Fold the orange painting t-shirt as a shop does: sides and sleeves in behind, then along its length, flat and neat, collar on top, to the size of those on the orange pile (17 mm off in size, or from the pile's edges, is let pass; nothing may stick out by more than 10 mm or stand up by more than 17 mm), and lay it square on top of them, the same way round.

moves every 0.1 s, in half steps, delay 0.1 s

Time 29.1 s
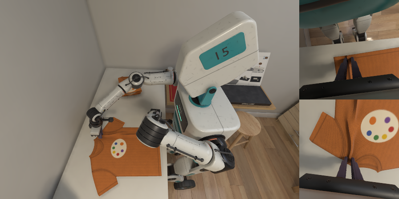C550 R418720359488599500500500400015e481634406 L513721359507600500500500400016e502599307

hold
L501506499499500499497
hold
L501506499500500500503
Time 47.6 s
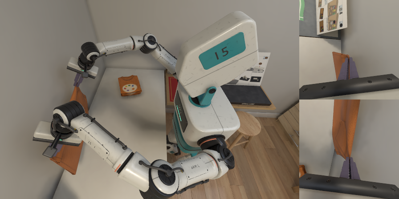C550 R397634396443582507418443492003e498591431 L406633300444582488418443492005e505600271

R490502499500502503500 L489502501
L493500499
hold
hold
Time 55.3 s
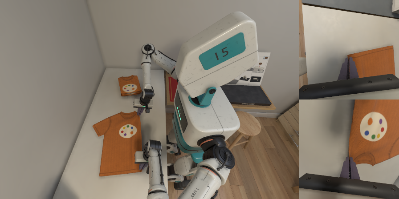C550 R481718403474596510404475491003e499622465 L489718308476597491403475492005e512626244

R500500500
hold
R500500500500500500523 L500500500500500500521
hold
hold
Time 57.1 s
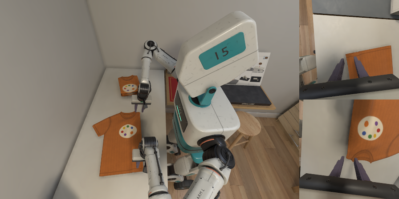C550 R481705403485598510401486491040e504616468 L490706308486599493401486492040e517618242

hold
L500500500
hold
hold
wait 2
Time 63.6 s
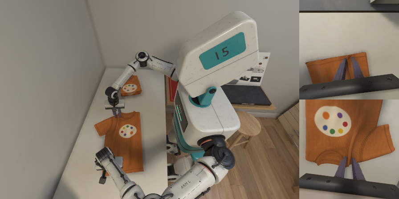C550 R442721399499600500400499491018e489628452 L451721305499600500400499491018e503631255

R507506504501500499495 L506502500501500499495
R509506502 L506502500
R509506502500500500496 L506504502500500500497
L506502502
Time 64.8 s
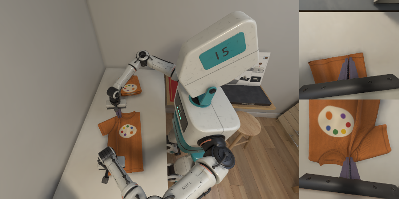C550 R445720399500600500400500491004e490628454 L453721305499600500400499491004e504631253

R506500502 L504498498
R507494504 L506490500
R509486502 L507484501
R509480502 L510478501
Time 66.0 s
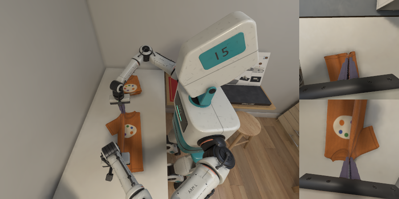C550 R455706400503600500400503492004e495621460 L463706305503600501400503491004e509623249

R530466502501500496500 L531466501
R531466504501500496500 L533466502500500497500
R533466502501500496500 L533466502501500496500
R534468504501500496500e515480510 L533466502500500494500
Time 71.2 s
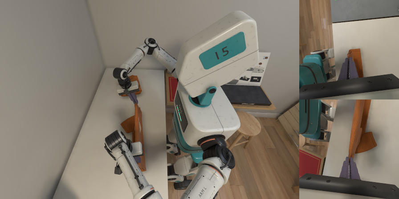C550 R478683402526596503404526492004e501612463 L486683307526597502404526491004e514615246

R474528499501500493500 L476530497499500492500e480510520
R474530499501500493500 L473530497500500494500
R474530499500500494500 L474528499500500494500
R474528499500500494500 L474528499501500493500
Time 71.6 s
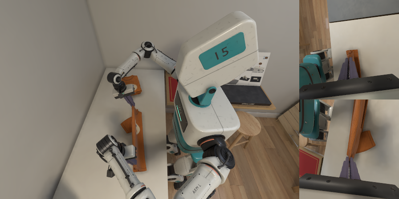C550 R472690402533594503406533492004e495617458 L480690307532595503406532492004e509619251

R474528499500500494500 L474528499501500493500
R476528497501500493500 L476528497500500494500
R476526497 L476528497500500497500
R477524499500500497500 L477526499500500497500
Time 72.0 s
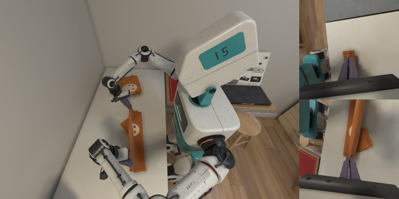C550 R467696401537593503408537492004e492620454 L475695306537593503408537492004e505623254

R480522498500500497500 L480522498500500497500
R483522498501500496500 L483520498500500497500
R484518500 L486518498500500497500
R489514501 L487514499
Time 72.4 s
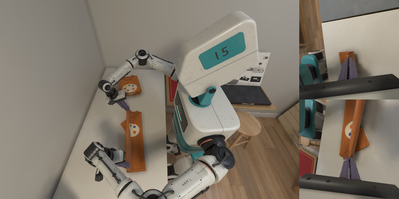C550 R462701401540592504409540492004e489624449 L470701306539592503408539492004e502626258

R493508499500500500500 L492508501
hold
hold
L501498499501500499500
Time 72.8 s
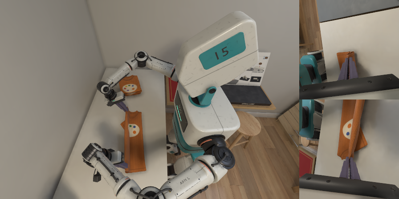C550 R460703401540591504409540492004e488625447 L469703306540592503409540492004e501628259

hold
L500500500
hold
hold
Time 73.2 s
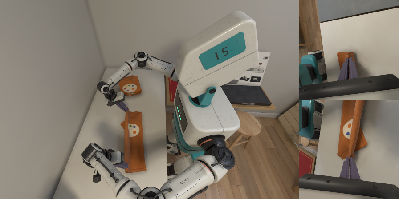C550 R460703401540592504409540492004e488625448 L469703306540591504409541492004e501628259

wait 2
R496506502 L496504499
R492510501 L490510499
R487514499 L487516499
R484516500 L486518498
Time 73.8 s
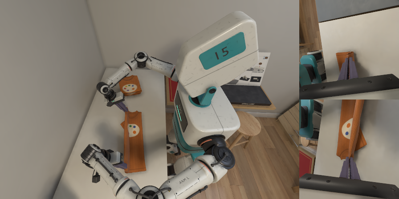C550 R459704401540591504409540492004e487626447 L467704306541591504409541492004e500629260

R483520498 L483518498
R480522498 L480520498e488508519
R477522499 L477522499e490508520
R477524499500500503500 L477524499500500503500e490512518
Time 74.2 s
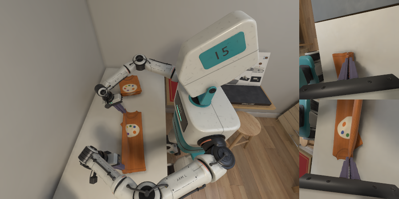C550 R455709401540591504409541492004e485629443 L463708305541591504409541492004e498631263

R477524499 L477524499499500504500
R479522497499500504500 L477522499499500507500
R479522497500500506500 L477522499
R477518499500500506500 L479520497499500504500
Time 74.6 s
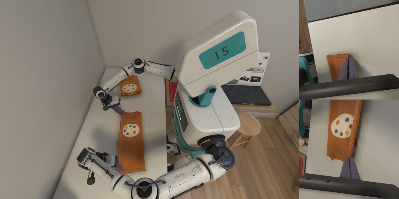C550 R450714400538592503408538492004e484632440 L458714305538593503408538492004e497634266

R480516498500500506500 L480516498499500504500
R483514498499500504500 L482514500500500506500
R484512500499500504500 L484510500
R487508499 L489508498500500503500
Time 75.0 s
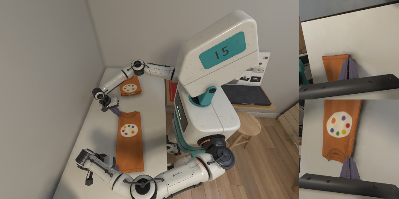C550 R445718400534594503407535492004e483635437 L453717305535594503407535492004e495637270

R493504499
L499502499
hold
hold
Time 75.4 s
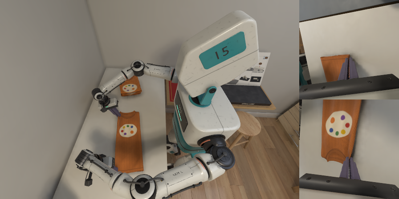C550 R444718399534594503406534492004e483635436 L453718304534594503406534492004e495637270

hold
R501500501500500500520 L500500500500500500520
hold
hold
hold
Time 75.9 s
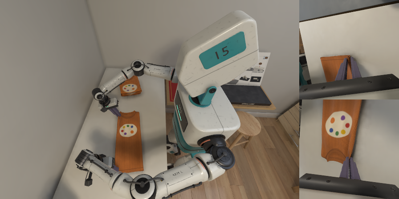C550 R445718400534594503406534492004e483635436 L453718304534594503406534492023e495637270

hold
hold
R499500499500500500520 L499498501500500500520
R493490499500500503500 L494490500499500501500
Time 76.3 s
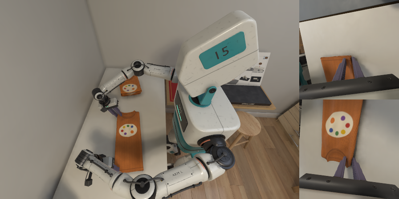C550 R444718400534594503406534492044e483635436 L453718304534594503406534492044e495637270

R489480498 L490480499499500504500
R487470499500500506500 L487470499500500506500
R489466498499500510500 L489466498501500508500
R492464501498500511500e508466518 L493462499499500510500e509466484
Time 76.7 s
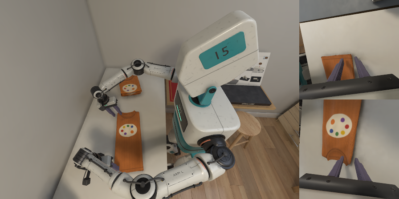C550 R442713399530595503405530492044e483633436 L450713304531595503405531492044e495635269

R496462499498500511500 L494464500498500511500
R499466499499500510500 L496468502498500511500
R499474499499500510500 L499474501499500510500
R499486499 L501486501
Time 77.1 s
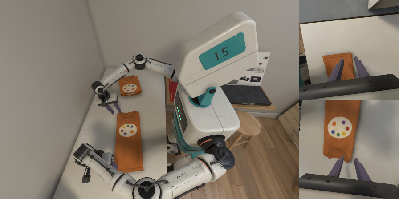C550 R441706399522598502403522491044e485626441 L449706304522598502403522492044e498628266

L500496500
hold
hold
R500484500500504503500 L500482500502506504500
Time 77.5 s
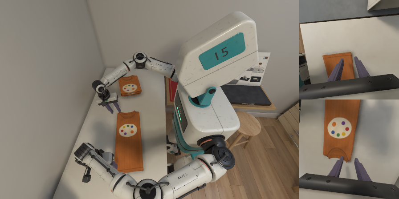C550 R441705399521598502403521492044e486624442 L449704304521598502403521491044e499627264

R501466499500510506500 L499466501502510507500
R505454494499514507500 L500456503502512507500
R509452492499516510500 L502454507502514507500
R515450489499516510500 L502450513502516510500
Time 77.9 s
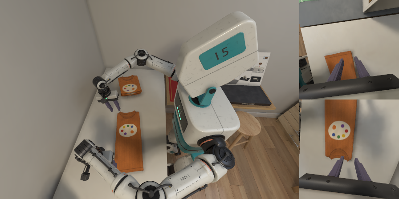C550 R442697398516599500401516500044e488621445 L449697305516599502401516499044e500624262

R522450485499516510500 L504448517503518511500e512466492
R527452479499518510500 L505450521503518511500
R531454477499518510500 L507454525502518510500
R535458475499518510500 L507460528502516510500
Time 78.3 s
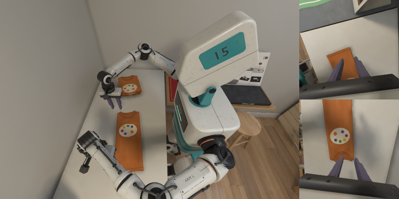C550 R447686394507600498401507513044e492613450 L450686309508600502401507513044e503617260

R540462474498516509500 L507464528503516508500
R540468474499514507500 L509468526502514507500
R534476477500510506500e514474502 L507476525502510507500
R520488486500506503500e508482499 L504488517502506504500
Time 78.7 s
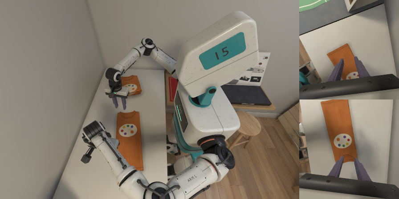C550 R455678389499600497403500524044e497607453 L452678315501600503403501524044e504613260

hold
L500500500
hold
R503500500500500500503 L500500500500500500503
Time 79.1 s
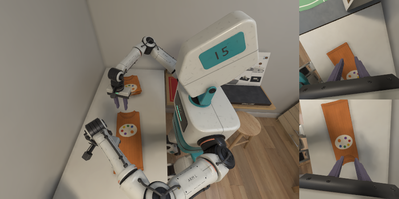C550 R457677388499600497404499526044e498605453 L452677317500600503403499526044e504612261

R511500497500506500500 L496500507501506499500
R518500495499512501500 L495502514501514499500
R524502492499516501500 L495502517501516499500
R526502489499518501503 L496502520500518500500
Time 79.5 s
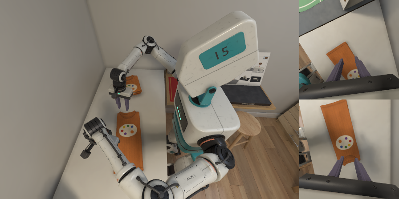C550 R461678386498600497406499534047e499604454 L451677319502600504406500534047e503613263

R528502487497520500500 L496502523500520500500
R529504486497520500500 L494504524501520499500
R529506483499520501500 L496506526501522499500e489502525
R527508481499522501500 L496508526501522499500e489502525
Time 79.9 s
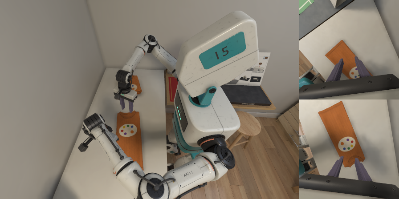C550 R466678384496600496411499546047e500603454 L450678324503600504412501547047e501614266

R529508480499524501500 L495508527501522499500e489506525
R528510477499524501500 L495512530501524499500e487510526
R525514474499526501500 L496514531501526499500e489508528
R524516473497526500500 L498516530501526499500
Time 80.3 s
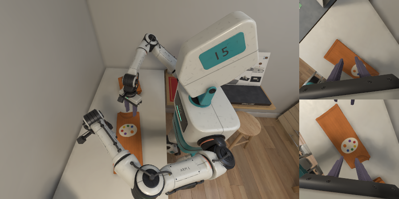C550 R473680379494600496422498562047e500600452 L449680330505600504422502562047e498615272

R524518473497526500500e497484476 L498518530501526499500
R522520472499528501500 L496518531503528500500
R521520470499528501500 L499522531503528500500
R518522471497528503500 L499524531501528499500
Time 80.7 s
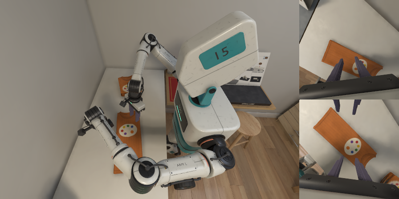C550 R478685373492600496437498577047e499597446 L449684337508600504437501577047e495618279

R517526469497528503500 L498526530501528499500
R515528471499528501500 L499526528501528499500
R512528471499526501500 L502528525501528499500
R510530474497526503500 L500530524501526499500
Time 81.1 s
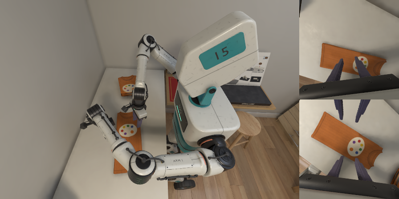C550 R481691366490599497455498589047e497595438 L449690343510599503455502589047e493622285

R508530475496528502500 L499530523503526500500
R507530477497526500500 L503532521503526500500
R504532480499526501500 L502532518501526499500
R503532481497524503500 L502532515501526499500
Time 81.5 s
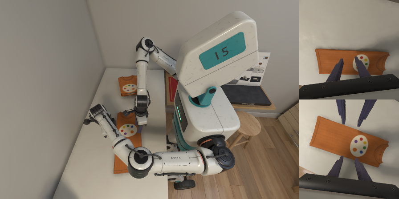C550 R483697361488599498474499597047e495595429 L449697348512599502475501597047e492627291

R503532484497522503500 L502532513501524499500e498512517
R501532487499520501500 L501532511501520499500
R499530489499512501500e495506469 L502530510
R499530492500504500500 L502532507500504500500
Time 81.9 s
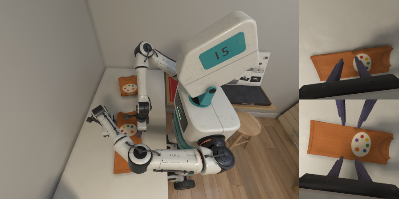C550 R483706357486599499491500600047e493596419 L449705351514599501491500600047e491632296

R500528494 L503530505
R498528496 L502528504
R498526496 L502526504
R499522499 L501522501
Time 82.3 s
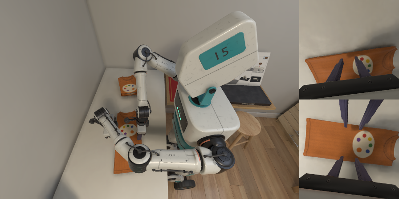C550 R483711356486599499491500600047e491598417 L450711352514599501492500600047e491635296

R499514499 L501514501
hold
L500500500
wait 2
R499502501 L500502500
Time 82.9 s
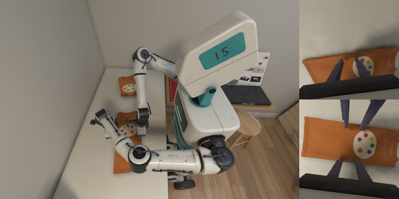C550 R483714356486599499491500600047e490600415 L450713353514599501492500600047e490637297

R499506501 L499506499
R497510500 L499510499
R496514499 L497514500
R499516499 L497516500
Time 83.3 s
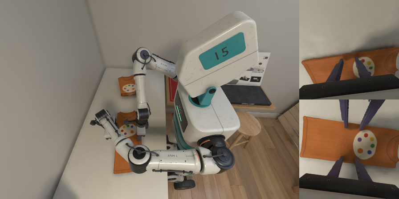C550 R482716356486599499491500600047e489602415 L450715352514599501492500600047e490638297

R500518500 L500518500
R500516500500500500497 L500518500
R500514500 L500516500500500500497
R500512500 L500510500
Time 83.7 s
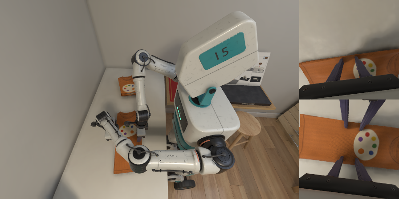C550 R482719356486599499491500600047e489604413 L449719352514599501492500600047e490640297

R500508500499500501509 L500506500
R500504500 L500506500500500500496
L500504500500500500509
hold
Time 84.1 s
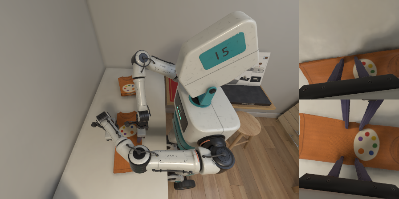C550 R482720356486599499491500600046e488604413 L449720352514599501492500600043e491641297

hold
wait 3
L500502500
R500506500501500499496 L500504500500500500497
hold
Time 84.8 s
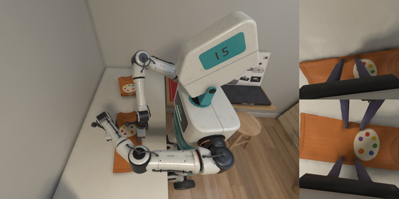C550 R482720356486599499491500600046e488604413 L449720352513599501492500600046e491641297

hold
hold
L500502500500500500497
hold
